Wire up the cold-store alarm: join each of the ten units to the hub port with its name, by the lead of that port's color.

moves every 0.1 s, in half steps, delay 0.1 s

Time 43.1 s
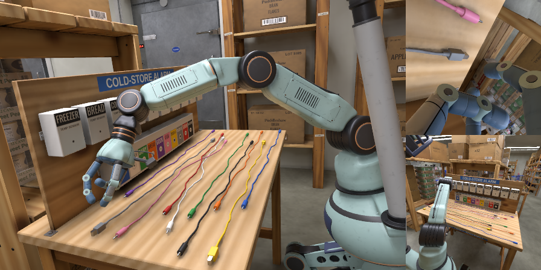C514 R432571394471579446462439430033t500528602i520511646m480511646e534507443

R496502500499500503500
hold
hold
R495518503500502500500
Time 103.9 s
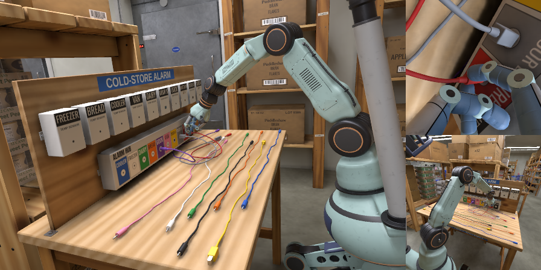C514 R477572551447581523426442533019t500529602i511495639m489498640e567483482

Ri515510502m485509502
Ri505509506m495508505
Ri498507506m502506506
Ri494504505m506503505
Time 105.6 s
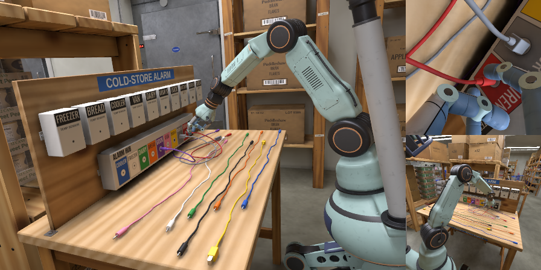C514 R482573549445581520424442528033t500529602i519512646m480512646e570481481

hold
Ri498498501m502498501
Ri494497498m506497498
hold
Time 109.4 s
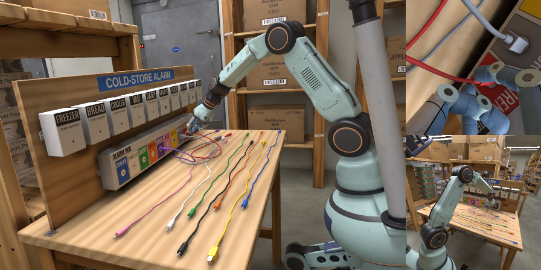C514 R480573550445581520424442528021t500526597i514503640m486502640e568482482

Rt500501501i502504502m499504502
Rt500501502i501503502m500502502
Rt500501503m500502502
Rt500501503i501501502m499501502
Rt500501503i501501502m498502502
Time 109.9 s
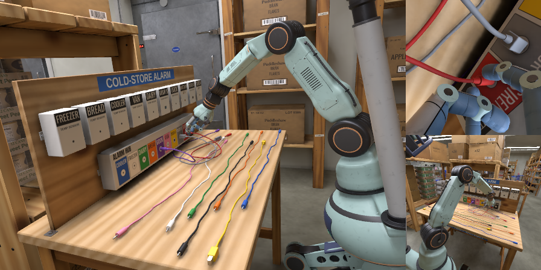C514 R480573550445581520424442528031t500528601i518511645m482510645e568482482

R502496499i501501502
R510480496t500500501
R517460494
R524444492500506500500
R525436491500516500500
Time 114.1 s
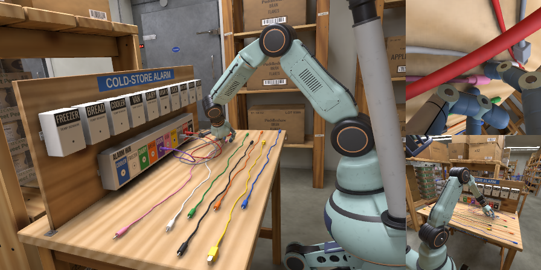C514 R518588550521578559527438573033t500528603i519512647m481512646e562484477

Ri502497500m499498501
Ri503495500m499497501
Ri494491500m507493501
Ri483487495m520487490
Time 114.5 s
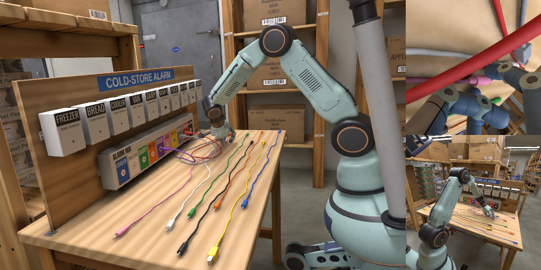C514 R518588550521578559527437573034t500528603i519513647m481512646e561484477

Rm522486486
Ri487489494m516488488
Ri494489496m506495495
Ri494488496m505499498
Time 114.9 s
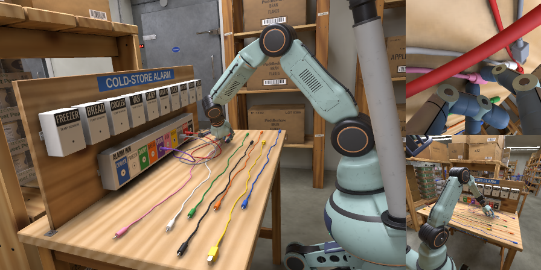C514 R518587551521578559527437573021t500528603i514510647m491503642e562484477

Ri495488496m504500499
Ri496486496m503501500
R502510499i497485496m502502500
Rm501503501
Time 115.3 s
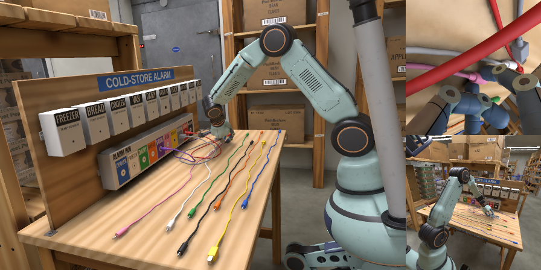C514 R518587551521578559527437573021t500528603i514510647m491503642e562484477

Ri499484496m500503502
Ri500483496m499503502
Ri501482496m500501501
Ri502482496m501499500
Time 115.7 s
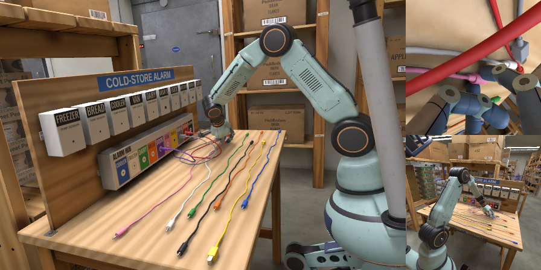C514 R518587550521578559527437573022t500528603i514510647m490506643e562484477

R511508495i503482496m501499500
R531506490497498499500i504482497m500499501
R557502481497490499500i486491493m519488485
R579498471496480498500
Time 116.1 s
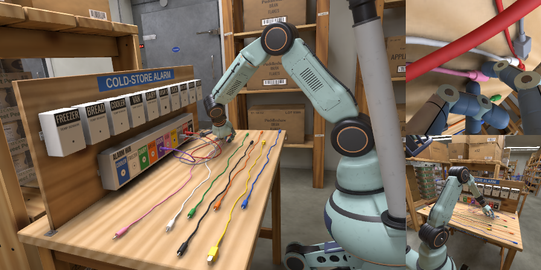C514 R520587550520578560527437573026t500528603i522507649m490505644e564483475

R589492465498472497500
R585484463498468497500i484495494m511498493
R573478461499464498500i491494496m503504501
R556476462499464498500i494496498m504498496
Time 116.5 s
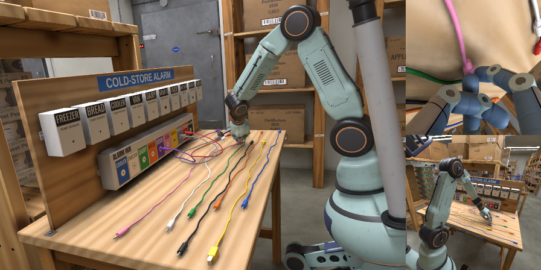C514 R537585543509578562512437577015t500528603i508502644m507494631e579473467

R539474461499466498500
R523474465498466501500
R509474466500466500500i497498498
R496474467500464500500
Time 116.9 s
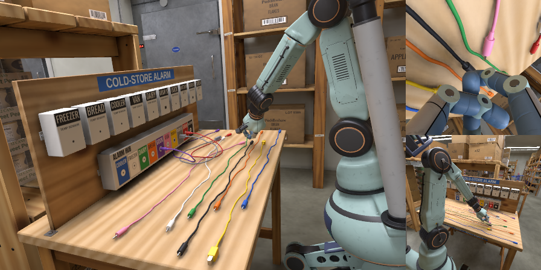C514 R546579535492578562490437577014t500528602i503500642m510492627e595467455

R484474467500464500500
R474474469499466498500
R464476473499466498500
R459478476500468500500
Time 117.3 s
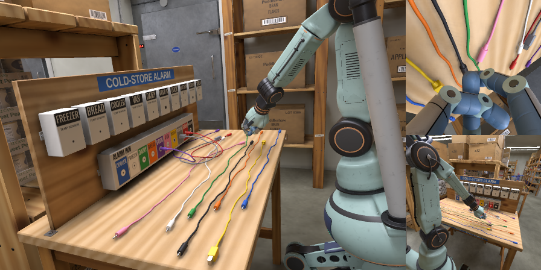C514 R543573527476578558470437572014t500529602i503500642m510491627e605466447

R455482477500470500500
R452484480498472501500
R452486483498476501500
R452488483500476500500
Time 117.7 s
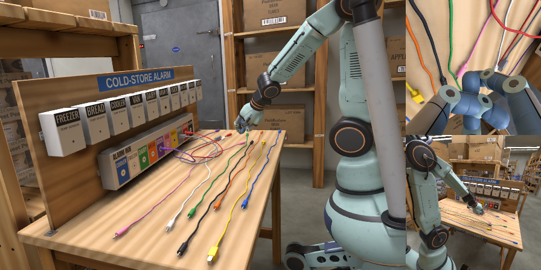C514 R533568522464578551455437563014t500529602i503500642m510491627e607466446

R452490483500476500500
R451492486500476500500
R447492486501476502500
R445492488501478502500
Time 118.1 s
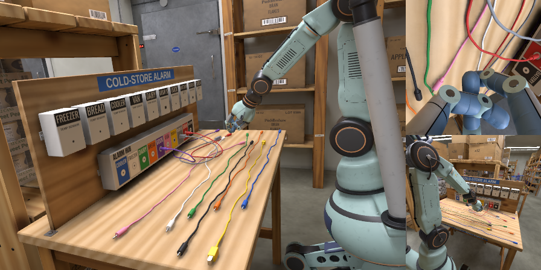C514 R522566519455578544444438554014t500528602i503500642m510491627e605466448

R444494486500478500500
R440494488500476500500
R436496488500474500500
R430498487500474500500
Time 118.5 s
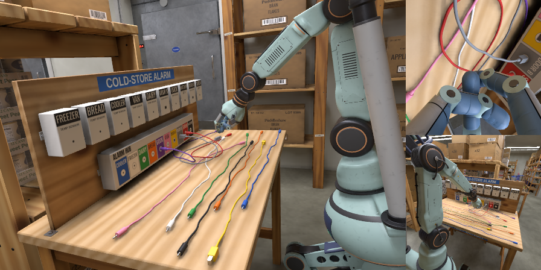C514 R510564516449578536436437544014t500529602i503500642m510491627e600466452

R423500487500472500500
R413502489500468500500
R411504490499468503500
R418506493499470503500
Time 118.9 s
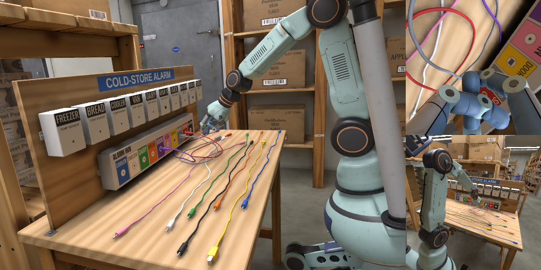C514 R493565513443578525428438530014t500528602i503500642m510491627e590468459

R434508497501474502500
R451508498500480500500
R470504498500488500500
hold
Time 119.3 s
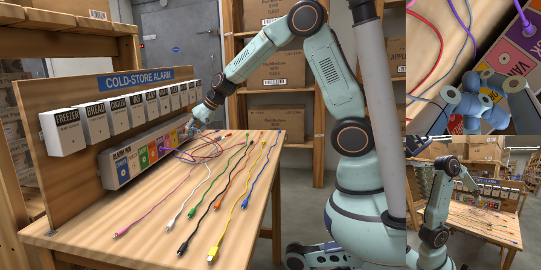C514 R478566512439578513424437516014t500529602i503500642m510491627e580472465

hold
R500500500
hold
Ri516511505m492507512
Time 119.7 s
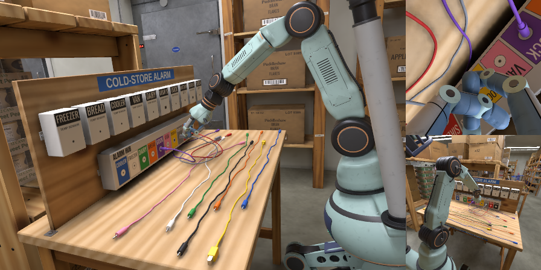C514 R476566512438578512423437514014t500529602i503500642m510491627e579473466

Rm479515517
Ri515510504m480514516
Rm481513510
Rm485509505
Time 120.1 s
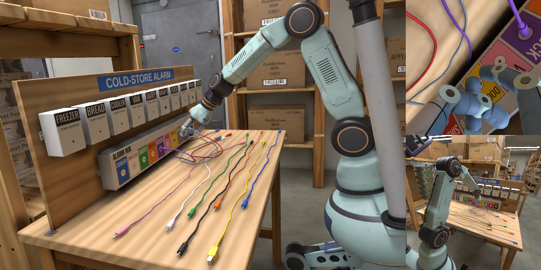C514 R476566512438578512423437514019t500528603i516509646m496502641e578473466

hold
Rm493504502
hold
hold
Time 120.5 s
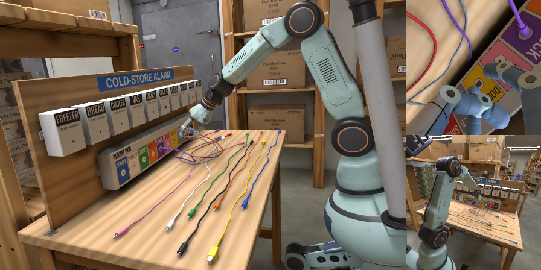C514 R476566512438578512423437514032t500528603i519511647m482511646e578473466

hold
R504488500500504500500
R507476500500508500500
R509472499500514500500
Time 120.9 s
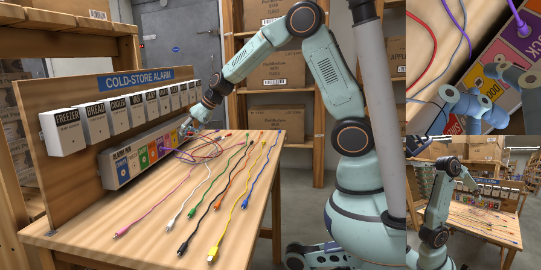C514 R477565512439578513424437516033t500528603i519511647m480511647e579472465

R509476499500518500500
R510478501498520501500
R511478502498520501500
R514478503500522500500
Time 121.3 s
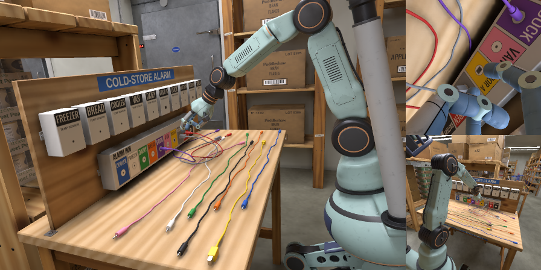C514 R479559512441578521427437526033t500528603i519511647m480511647e583471462

R515480502499522498500
R517482504499522498500
R518482505500524500500
R521484508500526500500
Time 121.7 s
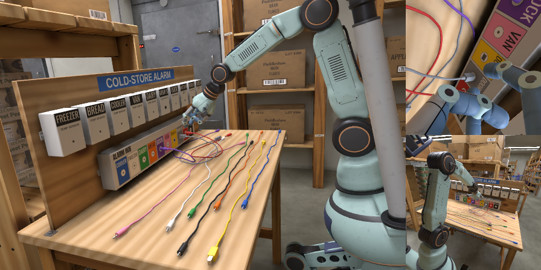C514 R483555513445578530432437538033t500528603i519511647m480511647e587469460

R525484510499528498500
R529484512497532499500
R533486515498534501500
R537488517500536500500
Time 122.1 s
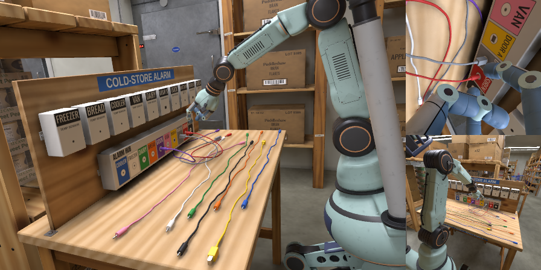C514 R489552516453578540442438553033t500528603i519511647m480511647e591468458

R538490519500536500500
R537494521500536500500
R540496522499538498500
R540500522499538498500
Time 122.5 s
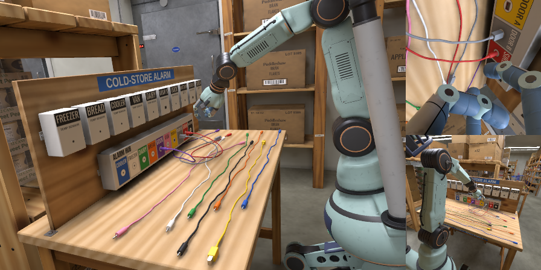C514 R498550520466579551458438567033t500528603i519511647m480511647e593467457

R540502522500536500500
R541506524500536500500
R541506524499536498500
R540510522499536498500
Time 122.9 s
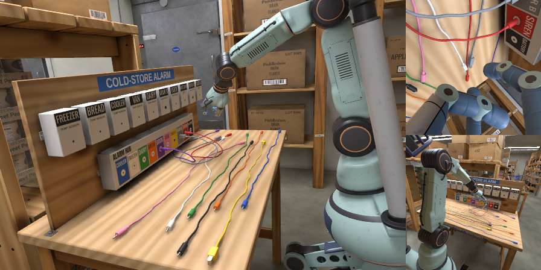C514 R507550526481579558478439576033t500528603i519511647m480511647e593468457

R541512524499536498500
R539514525499536498500
R537516524500536500500
R537518524500536500500
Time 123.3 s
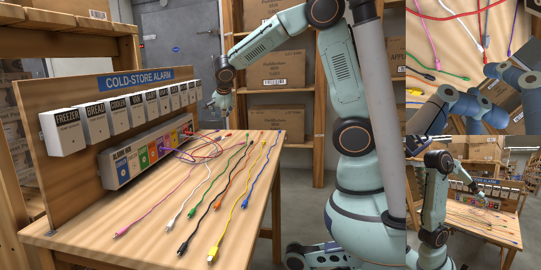C514 R516553531497580560499440580033t500528603i519511647m480511647e590468458

R535518523499536498500
R534520521497536499500
R532522520499536498500
R529522520500536500500
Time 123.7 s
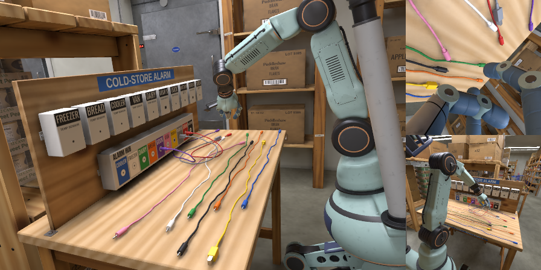C514 R524557536513581558521441578033t500528603i519511647m480511647e586470461

R525522517500536500500
R522522517499536498500
R519524514499536498500
R516526514500536500500
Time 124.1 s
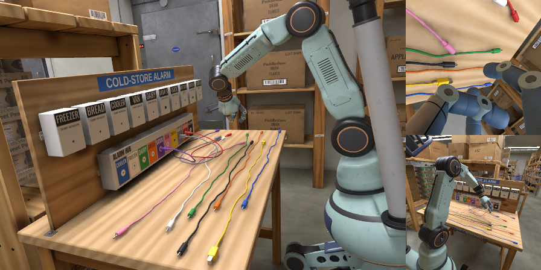C514 R530562539529581551541441570033t500528603i519511647m480511647e579473465

R514524510500534500500
R509522506497532499500
R506518506499528498500
R502514503500522500500
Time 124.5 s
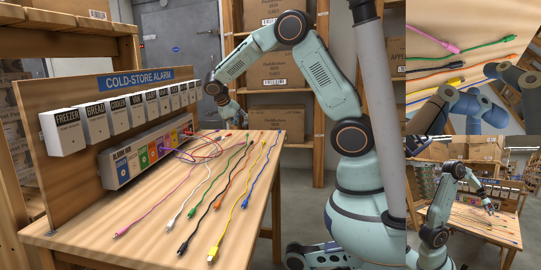C514 R533567541541581542557442558033t500528603i519511647m480511647e572477471

R501510502500514500500
R500506500
R498502501500502500500
hold
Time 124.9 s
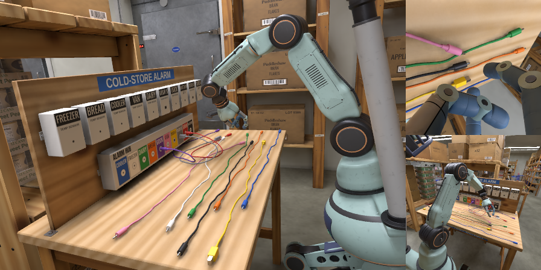C514 R533569541545581538562441553033t500528603i519511647m480511647e569479473

hold
R499516498
R496534498
R493548497
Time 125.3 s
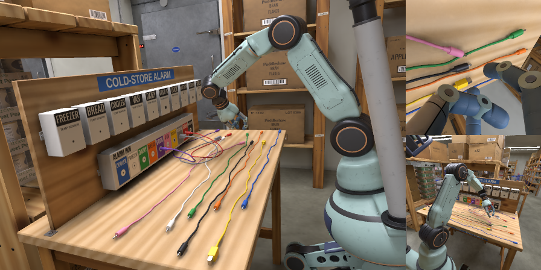C514 R533572541545581538562442552033t500528603i519511647m480511647e568479474

R495554496
R496552498
R497546499
R499534498
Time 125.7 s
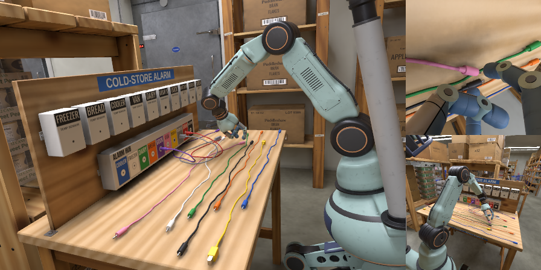C514 R532583541545581538562441552033t500528603i519511647m480511647e564483476

R499522498
R500510500
hold
hold
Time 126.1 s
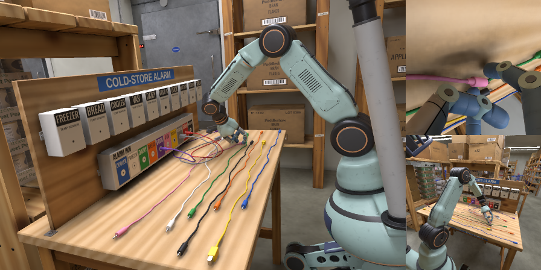C514 R532587541545581538562441552033t500528603i519511647m480511647e562485478

hold
R502500496
R505500492
hold
hold
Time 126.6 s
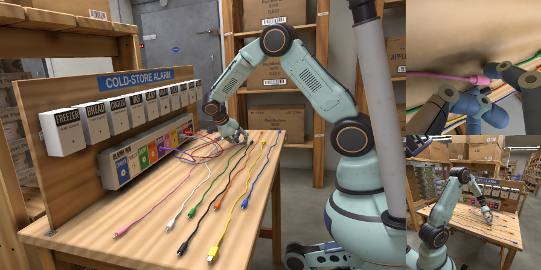C514 R533587540545581538562442552033t500528603i519511647m480511647e562484477

hold
hold
R500502500
hold
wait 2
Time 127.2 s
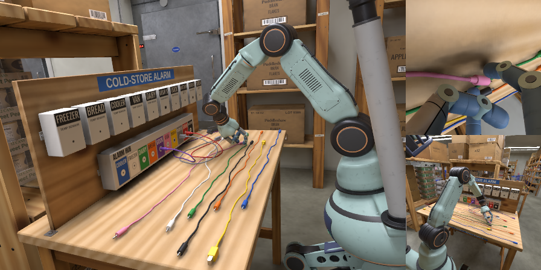C514 R532587540545581538562442552033t500528603i519511647m480511647e562484477

Ri483490495m516491496
Ri477487488m522487488
Ri478488487m522487487
Ri477488483m523488483
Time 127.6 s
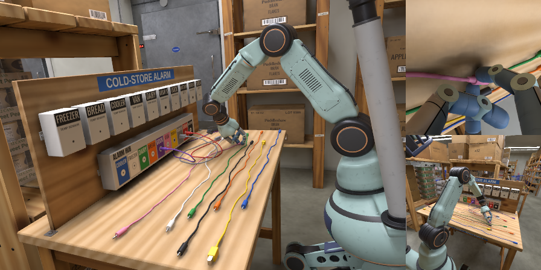C514 R533587540545581538562441552019t500528603i511504644m488505644e562484477

Ri476492482m524491483
Ri474496482m525494483
hold
hold
hold
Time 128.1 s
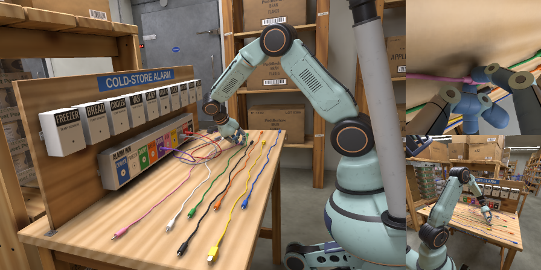C514 R533587540545581538562441552017t500528603i510500642m488501643e562484477

R514494491500494500500
R528484485500488500500
R537474479498480501500
R536470478498470501500
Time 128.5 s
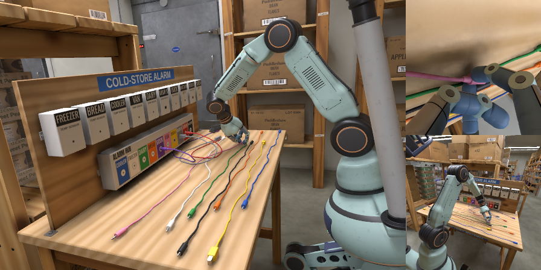C514 R536585538542581541558442556018t500528603i510500642m488501643e565481475

R532468475500466500500
R528468473500464500500
R519470474499464498500
R513470475499464498500
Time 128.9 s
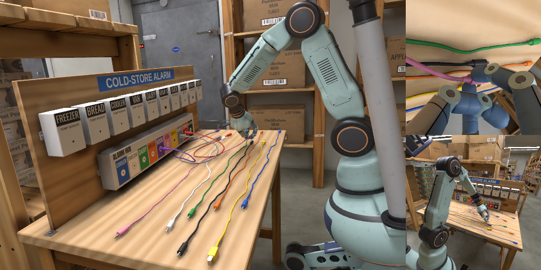C514 R543578532530581550542442570017t500528603i510500642m488501643e579473466

R506472475500464500500
R498474475498464501500
R491476478498464501500
R486476478500464500500
